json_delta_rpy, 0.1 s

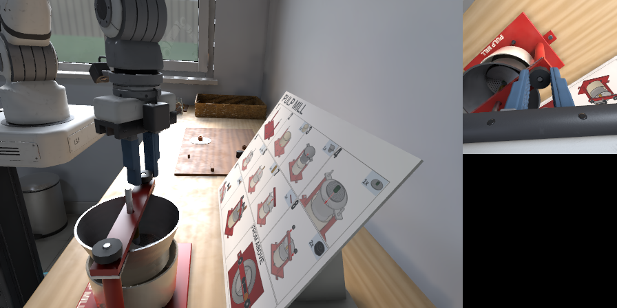R 432 -359 1018, 0 0 -100, 53 85 0, 25. Base. Camera 541 -743 1202, 7 93 -36, 100 -5 6

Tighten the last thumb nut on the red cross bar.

{"arm": {"grip": 0.36}}
